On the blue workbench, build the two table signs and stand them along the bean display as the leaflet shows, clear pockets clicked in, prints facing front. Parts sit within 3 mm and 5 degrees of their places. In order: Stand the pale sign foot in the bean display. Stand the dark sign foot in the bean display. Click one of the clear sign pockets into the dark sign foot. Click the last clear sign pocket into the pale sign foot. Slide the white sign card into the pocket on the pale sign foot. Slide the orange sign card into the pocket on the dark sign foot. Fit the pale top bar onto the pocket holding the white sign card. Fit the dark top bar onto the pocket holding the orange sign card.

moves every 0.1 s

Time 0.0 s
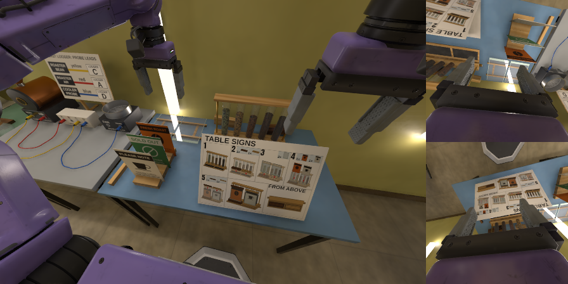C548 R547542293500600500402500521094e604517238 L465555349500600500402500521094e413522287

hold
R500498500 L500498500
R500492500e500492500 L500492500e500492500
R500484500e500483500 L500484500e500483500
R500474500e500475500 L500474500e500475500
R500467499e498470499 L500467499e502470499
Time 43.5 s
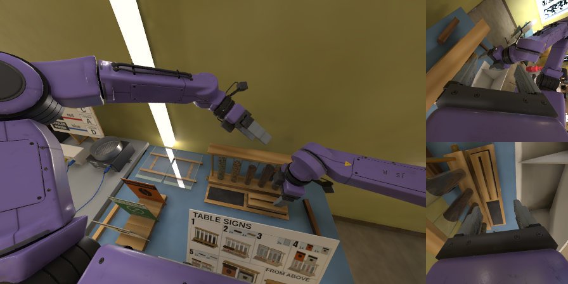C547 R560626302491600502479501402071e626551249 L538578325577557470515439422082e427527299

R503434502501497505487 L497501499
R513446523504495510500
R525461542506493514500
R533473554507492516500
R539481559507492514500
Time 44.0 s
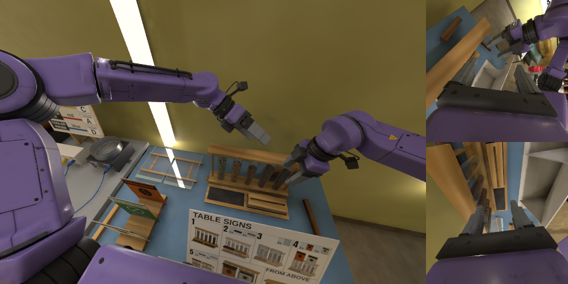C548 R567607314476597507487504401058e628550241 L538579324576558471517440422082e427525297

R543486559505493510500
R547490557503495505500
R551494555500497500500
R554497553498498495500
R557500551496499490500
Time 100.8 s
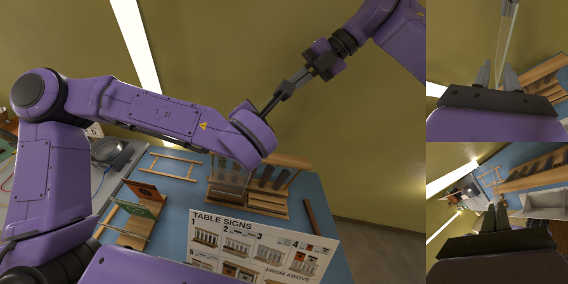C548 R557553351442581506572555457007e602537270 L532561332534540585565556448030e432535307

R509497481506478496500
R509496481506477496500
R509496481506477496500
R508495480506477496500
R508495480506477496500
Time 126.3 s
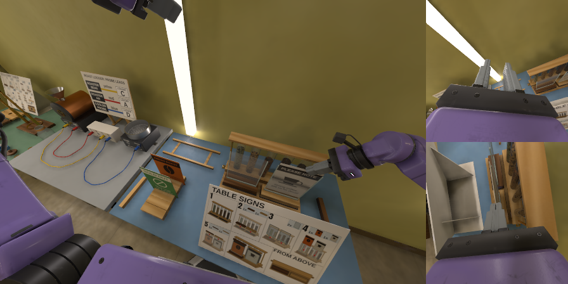C548 R589614318448583519533499594000e635572225 L482505338534540585565556448030e398536289

R499500500500500500526
hold
hold
hold
R500498500 L500501500500499500500
R501488500 L497508501498496498500
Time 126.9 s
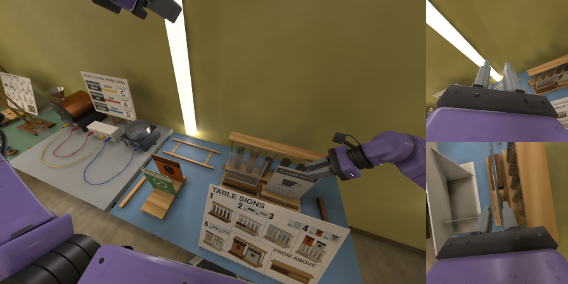C548 R589614318448583519533499594026e635572225 L482505338534540585565556448030e398536289

R501477500 L494518502496491496500
R500478500 L489528503493486493500
R499486500 L486536504491483491500
L485540504490481490500
L485542504489480490500
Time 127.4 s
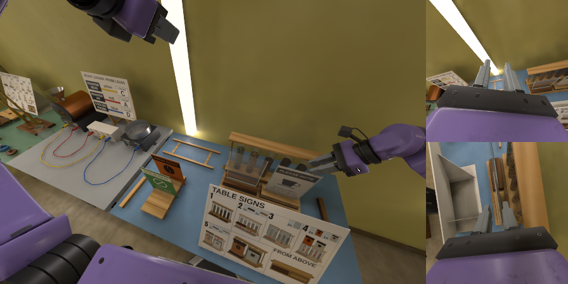C548 R589608318448583519533499594026e636571225 L478516339522545586578545456030e396537287

L485543504489479490500
L485543504489479491500e497501498
L485542503489479491500e498501499
R500500500 L485543503489479490500
L485543503489479490500
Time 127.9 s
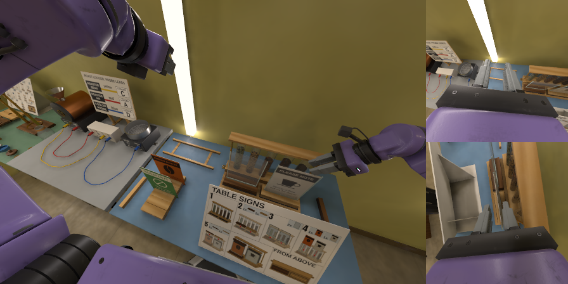C548 R589608318448583519533499594026e635571226 L472533340505556583593528476030e394537286

L485543503489479490500
L486542502489479490500
L486542502490479490500
L486542502490479490500
L486542502489479491500
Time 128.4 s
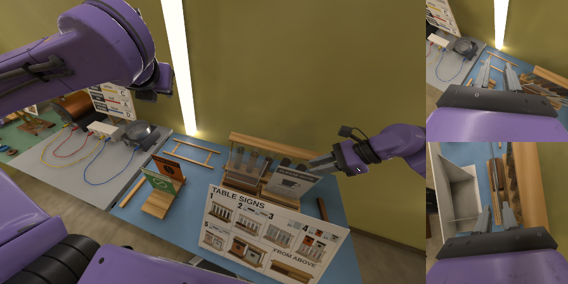C548 R589608318448583519533499594026e635571226 L466550342491568573599512501030e393538285

L486543501489479491500e499505504
L486543501489479490500
L487543501489479490500
L487542501489479490500
L487543501489479490500
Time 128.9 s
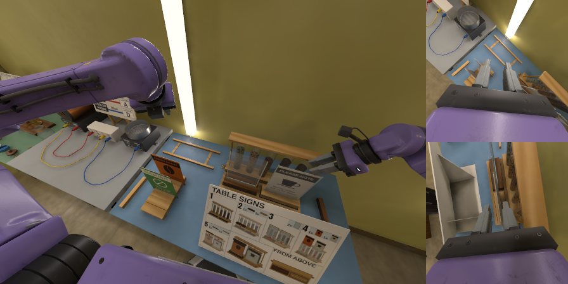C548 R589608318448583519533499594026e635571225 L461567342482580558596501529030e392540286

L487542501490479490500
L488542501490479490500
L488542501490480490500
L488542500489480490500
L488542500489480490500e494516505
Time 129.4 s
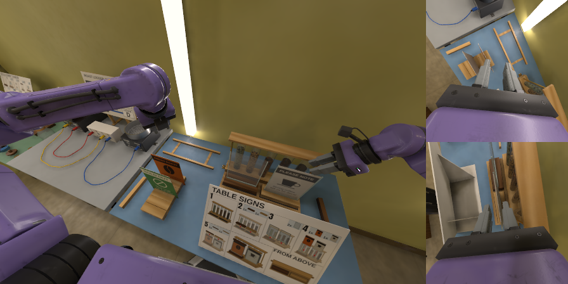C548 R589608318448583519533499594026e635571225 L456584343480589540583494555030e391544287

Re500503501 L489542500489479490500e494517505
L489542501490479490500
L489542501490479490500
L489541501490479490500
L490541500490480490500
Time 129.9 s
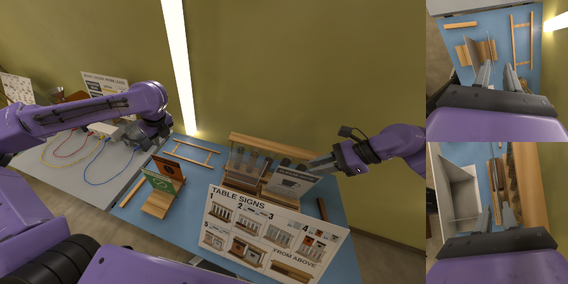C548 R589608318448583519533500594026e635572226 L452601343484597521563494578030e388550288

L490541501490480490500
L490541501490480490500
L490541501490480490500
L493538501492485492500
L496532500495490495500
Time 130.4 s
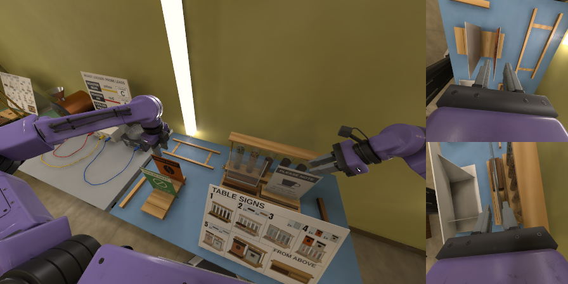C548 R589608318448583519533499594026e635572225 L448618343494600504539499592030e386556289

L498522500
L499513500
L500505500
hold
hold
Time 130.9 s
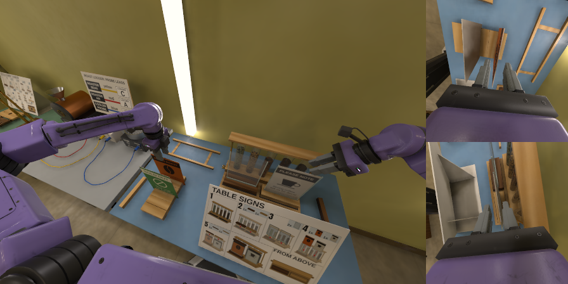C548 R589608318448583519533499594026e635572226 L447624343496600501535500594030e386558289

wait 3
R500501500
hold
hold
R500500500
hold
hold
L500507498501500500500e497507499
L500514497502500499500
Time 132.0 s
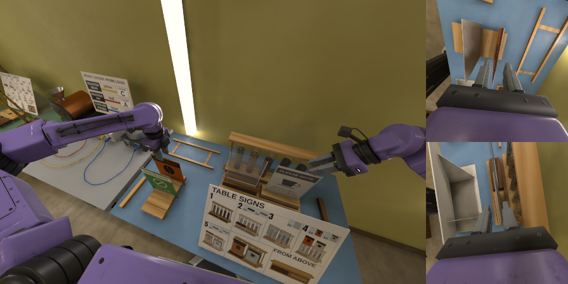C548 R589608318448583519533499594026e635572226 L447624343496600502535500594030e386558289

L499519497
L499519499
L499514500
hold
hold
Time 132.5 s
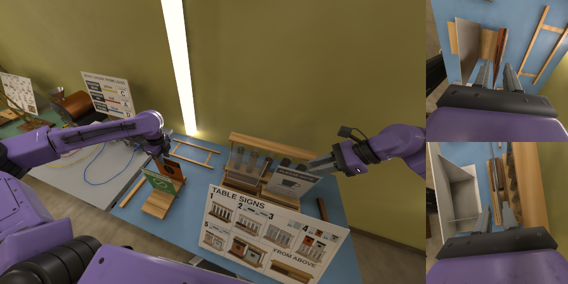C548 R589608318448583519533499594026e635572226 L447631343496600503535498594030e385562289

hold
hold
L500500500500500500470
hold
hold
hold
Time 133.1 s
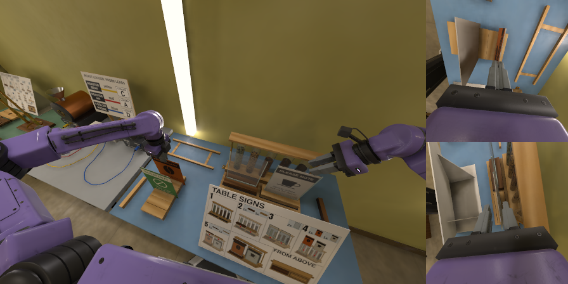C548 R589608318448583519533499594026e635572226 L447631343496600503535498594000e385562289

L500495500
L500487500
L500479500
L500475500
L500478500
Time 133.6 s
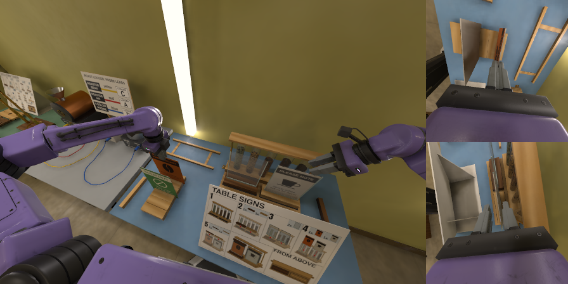C548 R589608318448583519533499594026e635572226 L447626343496600503535499594000e385560288

L500486500
hold
hold
hold
L509489499
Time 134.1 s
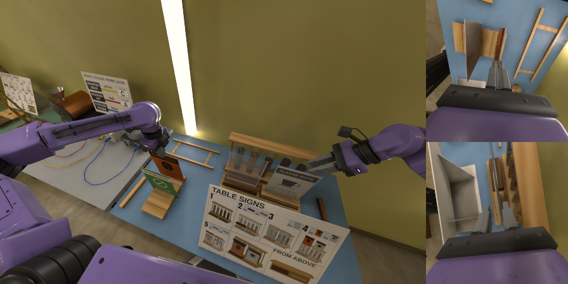C548 R589608318448583519533499594026e635572226 L447622343496600503535498594000e385559288

L519478499499500501500
L533465498498500501500
L543458497497500501500e531469521
L550454497496500501500e537466522
L552453496496500501500e542465521
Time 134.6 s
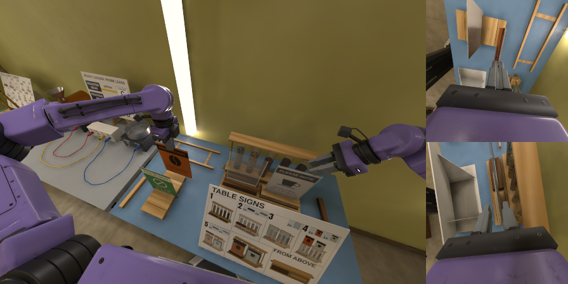C548 R589608318448583519533499594026e635572226 L461608342495600500535502594000e393550294

L553453496496500501500e546464519
L553453496496500501500e548465515
L554454496496500501500e551467512
L555455496497500501500e552469509
L556456497e553472506
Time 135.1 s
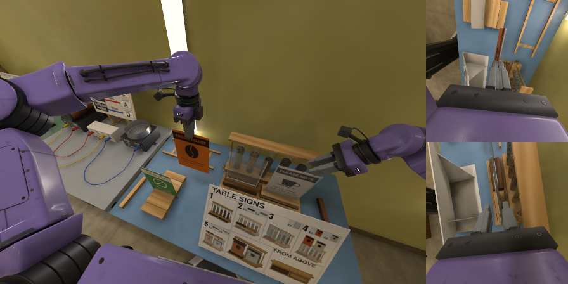C548 R589608318448583519533499594026e635572226 L483589340493600494534508594000e413536300

L557458497e554475504
L558459497e555479501
L559461496501500499500e557482499
L560463496502500499500e558485497
L561464496503500499500e559489495
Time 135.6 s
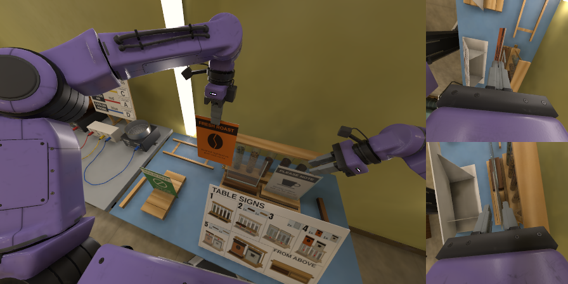C548 R589608318448583519533499594026e635572226 L506573339493600495534507594000e435527300

L562466496504500499500
L562466496504499498500
L563467496504499498500
L560469497504500498500
L549482498504500498500
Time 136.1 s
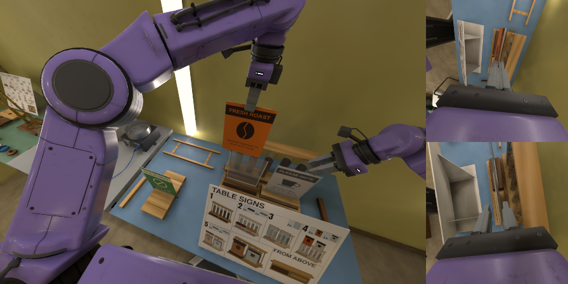C548 R589608318448583519533499594026e635572226 L531560338495600499534502594000e462526296

L534495498
L518505500
L506506501
L501504501
hold
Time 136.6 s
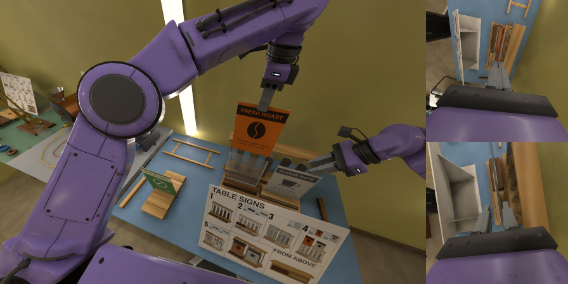C548 R589608318448583519533499594026e636572225 L538560338496600501534500594000e472528294

hold
hold
hold
hold
hold
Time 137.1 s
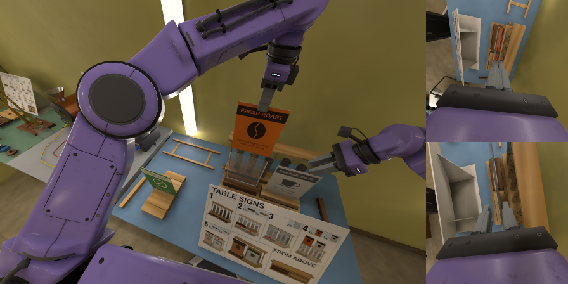C548 R589608318448583519533499594026e635572226 L538561338496600501534500594000e471528294

L499510499
L499519498
L499520498500501500500
L499513499
hold
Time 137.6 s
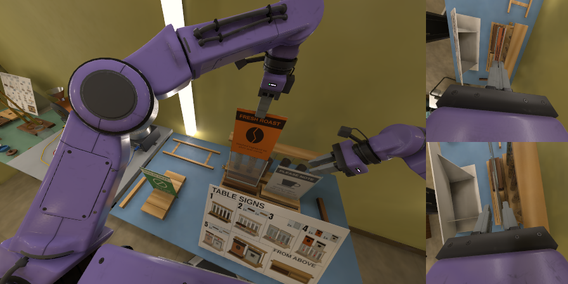C548 R589608318448583519533499594026e635572225 L538566337496600501534500594000e469528295

hold
hold
L500500500
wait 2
L500501500
L500503499e498503503
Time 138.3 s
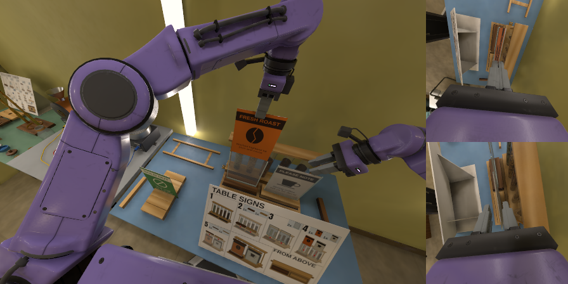C548 R589608318448583519533499594026e635572226 L538566337496600501535500594000e468528295

L500504499
L500506500
L500507500
L500507500
L500507500
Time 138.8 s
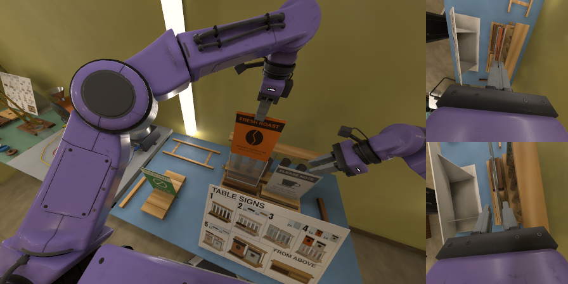C548 R589608318448583519533499594026e635572226 L538569337496600501535500594000e468529297

L500507500
L499505500
hold
hold
hold
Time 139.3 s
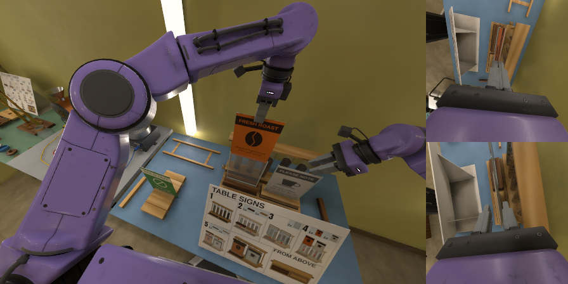C548 R589608318448583519533499594026e635572226 L538570337496600501535500594000e467529297

L500512500
L500526500
L500543500
L500553500e490511514
L499559500e490514516
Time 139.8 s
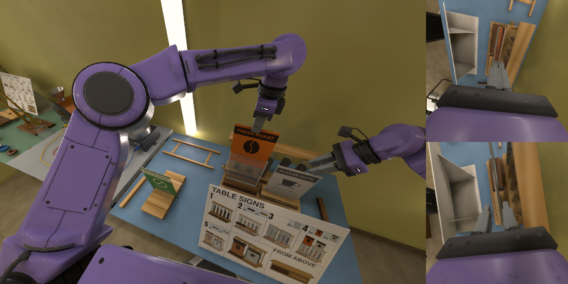C548 R589608318448583519533499594026e635572226 L538584337496600501535500594000e465531300

L499560500e492517516
L499561500e495518515
L500560500e498519514
L500555499e500518512
L500548499
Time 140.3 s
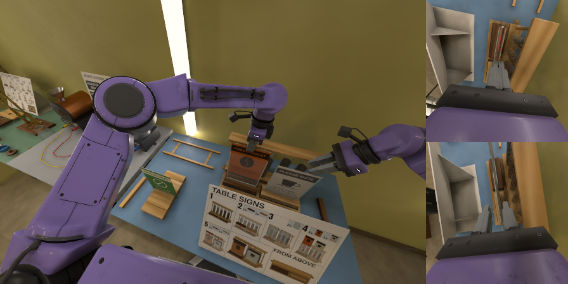C548 R589609318448583519533499594026e635572226 L538608337496600501535500594000e463538306

L500536500
L500525500
L499514500
hold
hold
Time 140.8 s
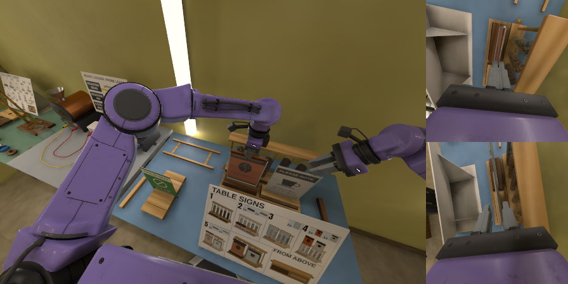C548 R589609318448583519533499594026e635572226 L538616337496600501535500594000e463542308

L500500500
hold
hold
L500500500500500500526
hold
hold
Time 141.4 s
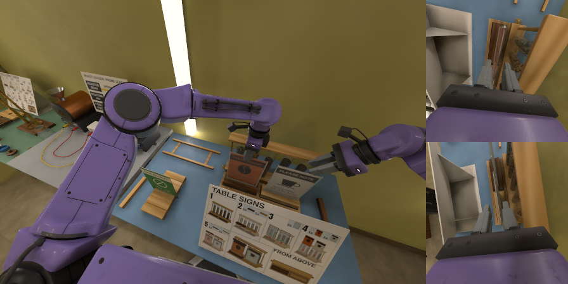C548 R589608318448583519533499594026e635572226 L538616337496600501535500594026e463542308

hold
R503492499 L499494499
R509479496 L497483499500499499500
R514465494 L484476497499497496500
R517458492 L465479493497495491500e446483502
R514462492 L447485489495492487500e421486503
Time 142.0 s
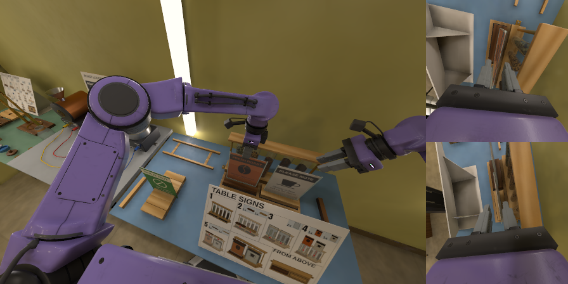C548 R592600316448583519534499594026e635571224 L533611337499600501532500595026e457538307

L436491486494491484500
R502488498 L432493485494491483500
L432494484494491483500
L433494484493491483519e403516477
L433494484493490483500e405526470
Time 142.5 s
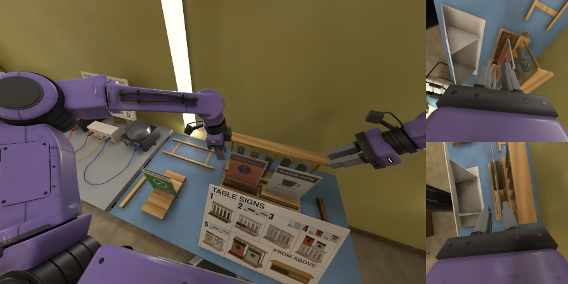C548 R595594315448583519533499594026e635570224 L508607331523597495520500598028e419537304

L432494485493490484500e409535462
L431495485493490484500e414544454
L431497486494489485500
R500500500 L431499487495487487500
L432503489496484489500
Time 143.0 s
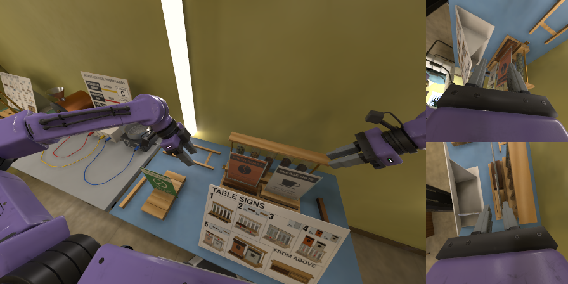C548 R595594315448583519533499594026e636570224 L481605326545589493506505600045e385554285

L432507491496481492500
L433511494496478495500
L435515497497477499500
L439518500498476502500
L444519501498475504500
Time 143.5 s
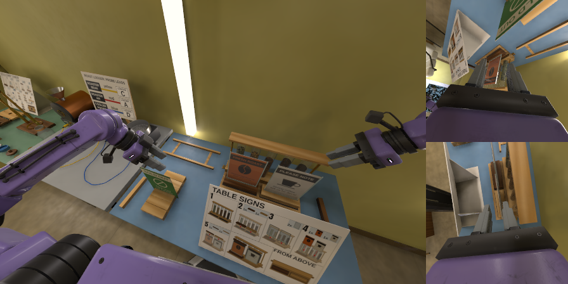C548 R595594315448583519533499594026e636570224 L454609324553585504477509597045e372584261

L447520502498475505500
L448521502498475506500
L448521503498475506500
L448521502498475506500
L448520502499475506500
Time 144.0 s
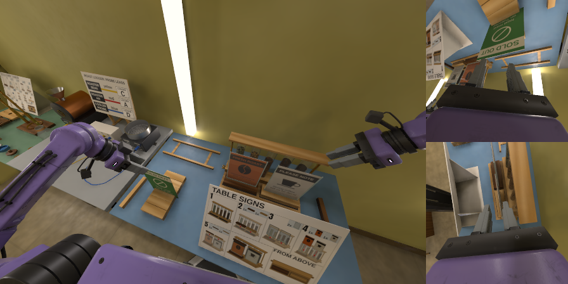C548 R595594315448583519533499594026e635570224 L434617325543588519445509583045e373598245

L448521502499475507500
L448521502499475507500
L447521502499475506500
L447525502498475506500e509513474
L448532501499475506500e512515477
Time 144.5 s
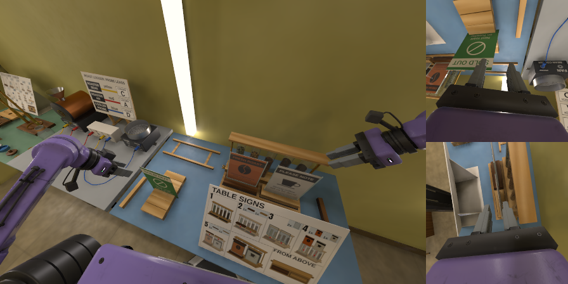C548 R595594315448583519533499594026e635570224 L413625326528591530420504560045e377603233

L454543501499477505500e514518478
L463555500499482504500
L475565500499488503500e510508481
L486570500e504497485
L494571500e498489490
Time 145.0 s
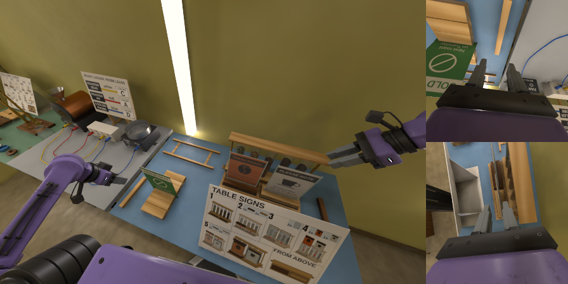C548 R595594315448583519533499594026e635570224 L399646326516593534408501540045e381608225

L498569499e496490496
L499561498
L499548498
L499533499
L500520499
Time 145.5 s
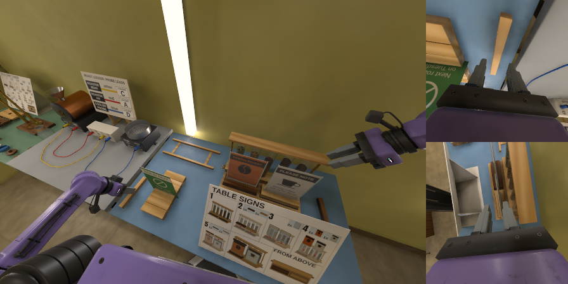C548 R595594315448583519533499594026e635570224 L399669326515593534408501539045e380606225

hold
hold
L500501500
hold
hold
L500508499
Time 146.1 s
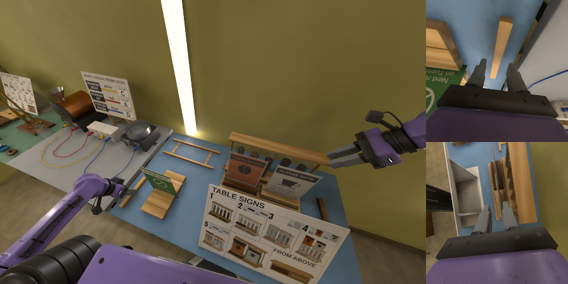C548 R595594315448583519533499594026e635570224 L399671326515593534408500539045e380606225

L501516499e499499502
L501522498e496495505
L500521499e496495505
L499515499
hold
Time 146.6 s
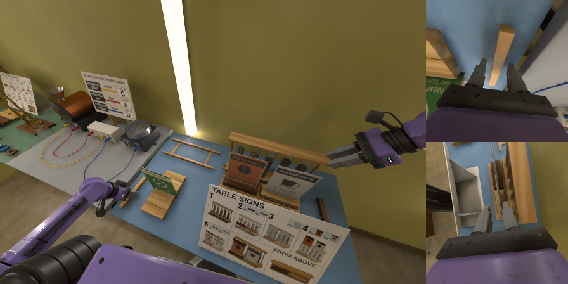C548 R595594315448583519533499594026e635570224 L399678325515593534408500539045e379605226

L500503500
hold
hold
L500500500500500500460
L500500500500500500460
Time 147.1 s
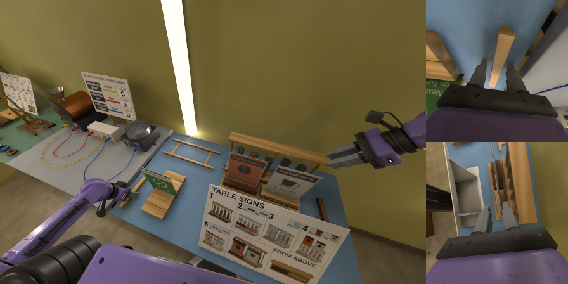C548 R595594315448583519533499594026e635570224 L399679325515593534408500539028e379605227

L500500500500500500472
hold
L500497500
L500485500
L500469500
L500451500e497488492
